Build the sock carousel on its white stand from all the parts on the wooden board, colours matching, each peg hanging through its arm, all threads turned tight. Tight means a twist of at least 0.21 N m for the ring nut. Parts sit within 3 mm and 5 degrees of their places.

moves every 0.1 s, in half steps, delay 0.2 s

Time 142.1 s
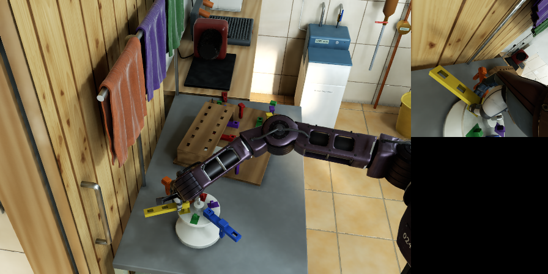C540 R482738452500600500473500596016t513523604i520551605m509551605r492536547l482535543e550669451

R504506502
R504508500m499485492
R503510498501500502500
R503508498t502529488m501486493
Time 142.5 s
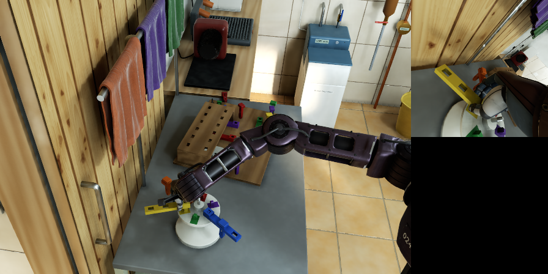C540 R483739453499600502471498596016t514523604i520552605m504550605r492536547l482535543e550669452

R502508499
R502508499
R502510499
R503510498
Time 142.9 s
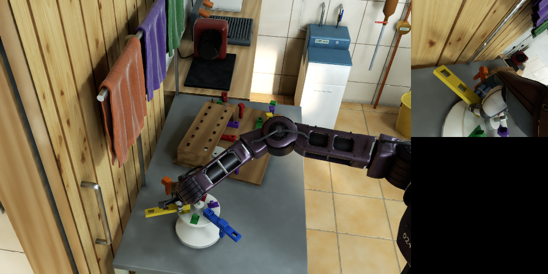C540 R483741453498600502471497596016t514523604i520552605m506551605r492536547l482535543e550670452

R503508498t501529488m498484492
R502508499
R502508499
R502506499m495483491
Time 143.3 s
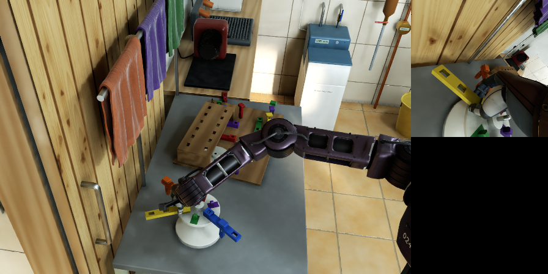C540 R483743453498600502471497596016t514523604i520552605m509551605r492536547l482535543e550672451

hold
hold
Rm498484492
R503498498
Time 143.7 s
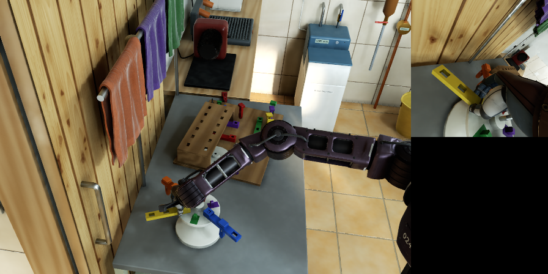C540 R483744453498600502471497596016t513523604i520552605m505551605r492536547l482535543e549673451

Rt502523492i499491497m500488494
Rt501508498i500497499m503495498
Rt500499500i500501500m503501500
Rt500497500i500503500m501503500
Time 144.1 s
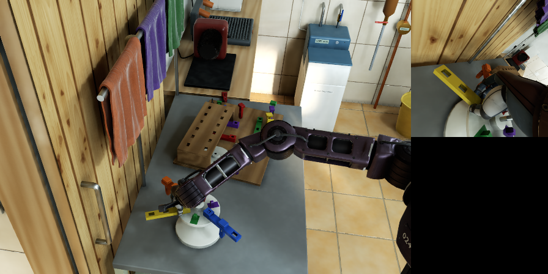C540 R483744453498600502471497596017t513522604i520552605m503551605r492536547l482535543e549673451

Rt500495500i500505500m501505500
Rt500493500i500509500m501510500r500500503l500500502
Rt500496500i500507500m501508500r500499503l500499503
Rt500499500r500498506l500498505
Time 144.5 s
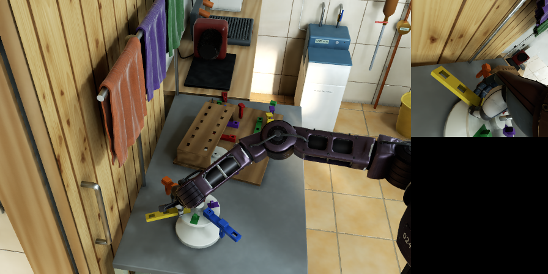C540 R483744453498600502471497596024t513518605i520556605m505555605r492536547l482535543e549673451

Rm500501500r500500504l500499503
Rr500500503l500500503
Rt500501500r500500502
hold
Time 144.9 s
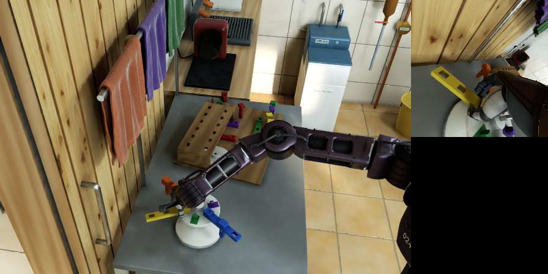C540 R483744453498600502471497596033t513516605i520562605m505562605r492534552l482533547e549673451

R503496498r500500502l501500501
Rr500500502l501499501
R502496499l501500501
Rl500500501
hold
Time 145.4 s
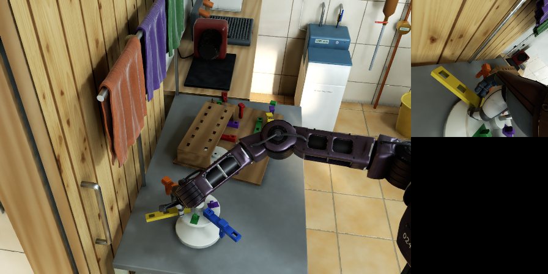C540 R483744453498600502471497596032t513517605i520562605m505562605r492534555l482533550e550672451

hold
R503482498
R503466498t500497500i500503500m500504500
R502458499
R502464499t500497500m500503500
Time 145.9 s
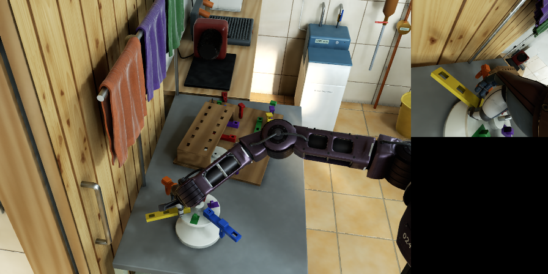C540 R483741453498600502471497596033t513516605i520562605m505562605r492534556l482533550e550671452

R503476501
hold
hold
hold
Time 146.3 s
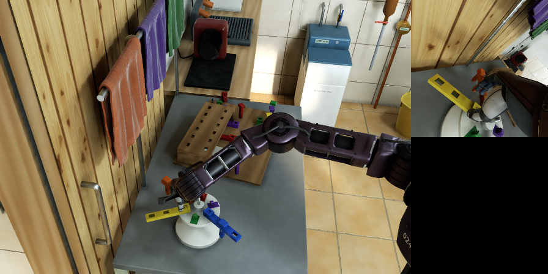C540 R483736454498600502471497596039t513514605i520565605m505565605r492534556l482533550e550668453

B500500499
B499497491
B498493477
B497487459
B495483444
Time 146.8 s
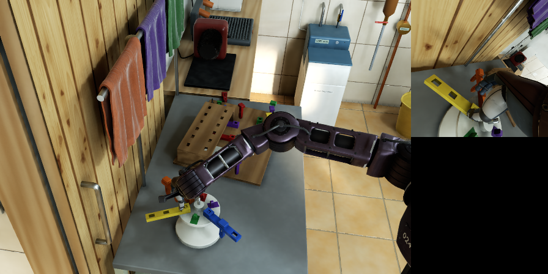C540 R484736458498600503474497596039t513514605i520565605m505565605r492534556l482533550e552668457

B494480434
B493479429
B494478428
B494479432
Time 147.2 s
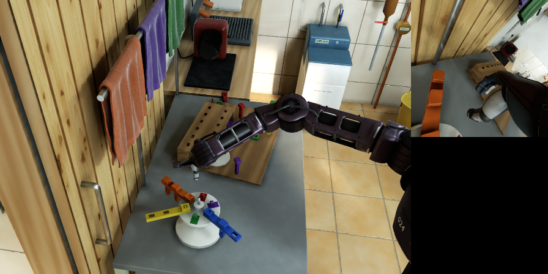C540 R497737490499600502488497599039t513514605i520565605m505565605r492534556l482533550e561668474

R501498494 B495483442
B496487454
B497492471
B499496488
